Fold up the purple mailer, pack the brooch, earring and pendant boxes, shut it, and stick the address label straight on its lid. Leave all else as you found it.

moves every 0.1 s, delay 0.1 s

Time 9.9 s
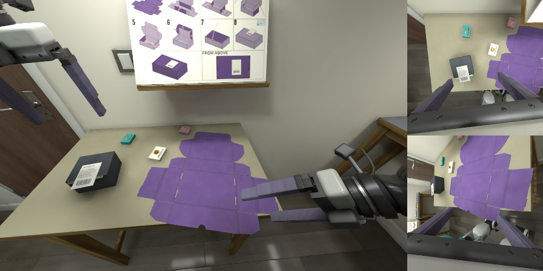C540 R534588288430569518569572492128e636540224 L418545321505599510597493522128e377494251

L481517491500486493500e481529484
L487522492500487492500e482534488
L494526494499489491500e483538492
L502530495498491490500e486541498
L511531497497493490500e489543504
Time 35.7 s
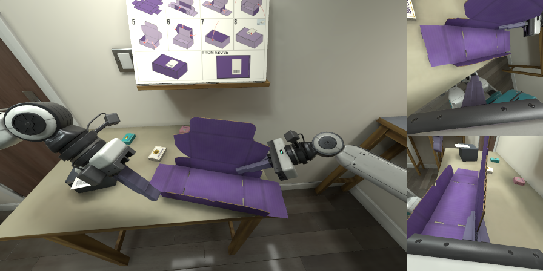C540 R531604327422562514517500598002e622562253 L469586293557582490580442486000e367535261

L501517505
L503535510
L502542509
L500539508
L497527516e505503511
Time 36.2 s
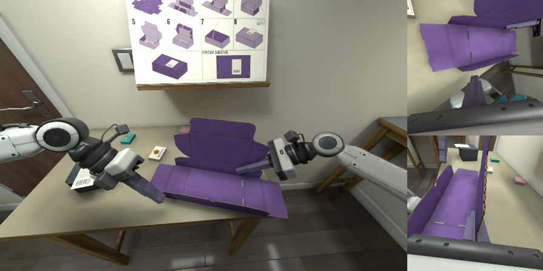C540 R531604327422562514517500598002e622562253 L470598296557582490580442486000e368537264

L497514527e507498516
R499501500 L506506531
L517503529
L526502524
L530503518
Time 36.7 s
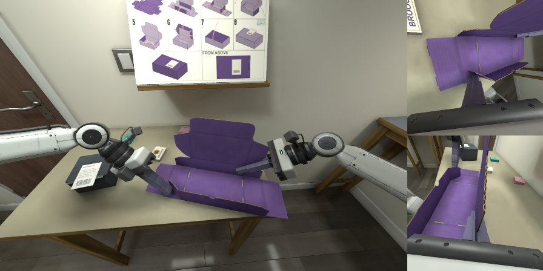C540 R531605327423562514518500598002e622562253 L473607309557582490580442486000e373538275

L533504509
R500500500 L533505500
L527506486
L518506475500500500500
L509503481
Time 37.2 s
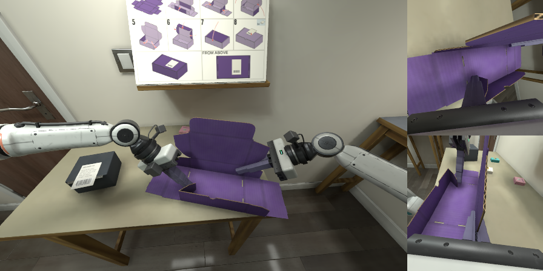C540 R531605327422562513517500598002e622562253 L489609311556582490581443486000e384539288

L501501496
L489500515
L477498529501499500500e491497491
L467494528505497499500e481495479
L461491522508495498500
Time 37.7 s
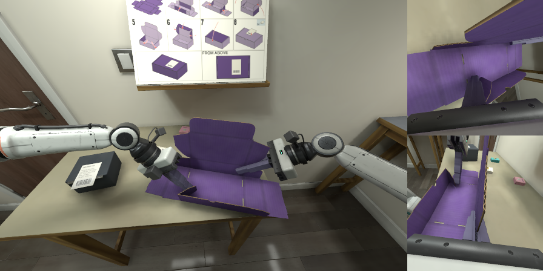C540 R531605327422562513517500598002e622562253 L487610313557582491581443486000e382539287

L462491523509494498500
L466492532509493499500
L473496539508494499500
L481500543506496499500
L494504543504497500500
